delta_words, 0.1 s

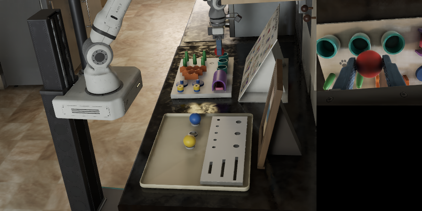R 177 824 1957, 0 100 -1, -14 -1 -99, 42. Base. Camera 939, -5 48 88, 99 11 0

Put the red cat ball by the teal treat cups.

R right 17 down 5 away 54 cw 2 close 10
